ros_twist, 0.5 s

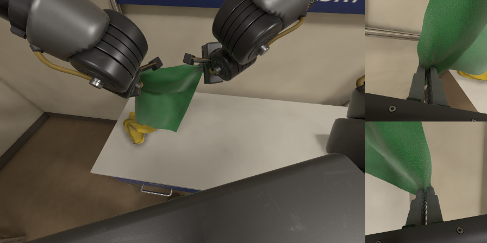R 539 -199 1324, 81 0 -58, 58 0 81, 4. L 541 51 1325, 82 0 -58, -58 0 -82, 7. Base. Head -14 54. Camera 119 -18 1605, 56 -14 -81, -25 -97 0

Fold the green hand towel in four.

right_twist: {linear: {x: 0.002, y: -0.002, z: 0.002}, angular: {x: 0.00, y: 0.00, z: 0.00}}
right_gripper: {position: 0.000}
left_twist: {linear: {x: -0.001, y: 0.000, z: 0.003}, angular: {x: -0.01, y: 0.00, z: 0.00}}
left_gripper: {position: 0.004}
cmd_vel: {linear: {x: 0.000, y: 0.000}, angular: {z: 0.000}}
head: {pan: 0.00, tilt: 0.00}
